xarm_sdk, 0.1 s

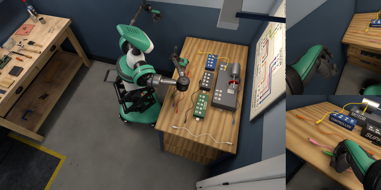R 509 -31 -3, 18 33 -93, 85 -52 -2, 0, tips 17 39 106, 18 62 106, 6 43 74, -10 40 66, -21 39 60. L 422 392 218, 0 -34 -94, -100 -8 3, 9, tips 17 -30 106, 18 -64 108, 6 -43 74, -10 -40 66, -22 -39 60. Base. Camera -96 -999 1347, 7 50 -86, 94 -33 -11
right.set_servo_cartesian([508.9, -30.8, -3.1, -178.7, -22.2, 58.3])
right.set_gripper_position(0)
right.move_thumb(17.4, 39.2, 106.1)
right.move_index(18.4, 61.5, 105.7)
right.move_middle(5.9, 43.2, 74.2)
right.move_ring(-10.3, 39.9, 65.7)
right.move_little(-21.2, 39.0, 59.9)
left.set_servo_cartesian([422.3, 391.8, 218.2, 178.4, -19.8, -84.8])
left.set_gripper_position(79)
left.move_thumb(17.2, -29.8, 106.1)
left.move_index(17.9, -64.3, 107.6)
left.move_middle(6.3, -43.3, 74.3)
left.move_ring(-9.8, -40.1, 66.1)
left.move_little(-21.7, -39.0, 59.7)
base.move(0.0, 0.0, 0.0)

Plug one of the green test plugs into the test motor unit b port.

right.set_servo_cartesian([506.8, -29.2, -8.5, -178.0, -22.0, 58.2])
right.move_thumb(17.2, 39.7, 106.3)
right.move_index(17.2, 65.4, 108.1)
right.move_middle(5.7, 43.4, 74.6)
right.move_ring(-10.5, 40.0, 65.8)
right.move_little(-21.0, 39.0, 60.3)
left.set_servo_cartesian([422.9, 392.1, 217.8, 178.3, -19.8, -84.7])
left.set_gripper_position(82)
left.move_thumb(17.3, -30.2, 106.3)
left.move_index(17.9, -64.4, 107.7)
left.move_middle(6.2, -43.4, 74.9)
left.move_ring(-9.9, -40.1, 65.7)
left.move_little(-20.9, -39.0, 59.7)
base.move(-0.1, 0.0, 0.0)
